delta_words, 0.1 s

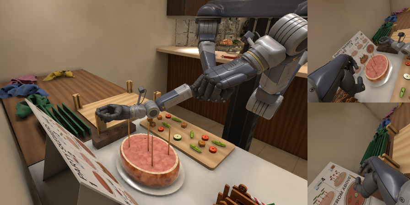R -217 359 621, -54 -3 -84, -84 0 54, 4, tips 17 33 106, 18 61 108, 6 44 74, -10 40 66, -21 39 60. L 147 206 437, -20 97 15, 97 18 14, 14, tips 17 -27 106, 17 -68 108, 6 -44 75, -10 -40 66, -21 -39 60. Base. Camera 489, 0 43 90, 100 -1 0

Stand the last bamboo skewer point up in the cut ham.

R left 7 up 5 near 13 close 1t500499501i500500500m500499500r500500500l500500500 L right 0 close 1t500500500i499500500m500500500r500500500l500500500 B500500500
